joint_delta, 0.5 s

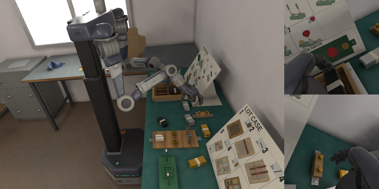R joints 53 26 -71 100 -2 -79 44, 513 -227 110, 3 -1 -100, 93 -36 3, 93, tips 15 -7 125, 24 101 126, 6 101 125, -10 40 66, -21 39 60. L joints -76 -1 41 100 -15 -56 44, 439 -11 68, 11 -27 -96, -99 -1 -11, 74, tips 15 -2 125, 23 -91 126, 6 -91 125, -10 -43 56, -22 -42 51. Torso joints 661. Base. Camera 337 -1096 782, -10 82 -56, 99 5 -12

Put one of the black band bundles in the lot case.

R415554597408455423668499t500500500i500501500m500500500r500500500l500500500 L501491495484502524510485t501480500i500509500m500510499r500501500l501500500 B500500500
